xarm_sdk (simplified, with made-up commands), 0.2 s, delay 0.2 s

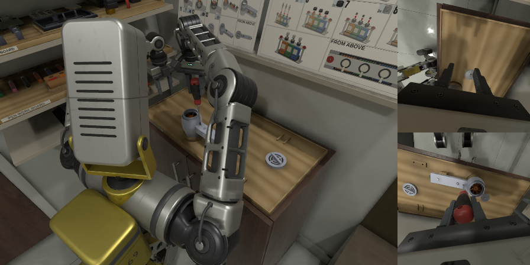R 433 79 262, 0 1 -100, -21 98 0, 33. L 512 314 161, 0 0 -100, 96 -29 0, 45. Base. Camera -110 -346 683, 58 47 -67, 56 -82 -9
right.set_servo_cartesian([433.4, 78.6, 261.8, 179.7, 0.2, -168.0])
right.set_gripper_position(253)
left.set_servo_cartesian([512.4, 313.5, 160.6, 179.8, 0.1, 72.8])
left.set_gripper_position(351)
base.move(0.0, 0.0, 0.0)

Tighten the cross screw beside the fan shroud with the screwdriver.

right.set_servo_cartesian([433.5, 78.5, 257.8, 180.2, 0.3, -222.1])
right.set_gripper_position(139)
left.set_servo_cartesian([512.9, 313.5, 160.1, 179.9, 0.1, 72.8])
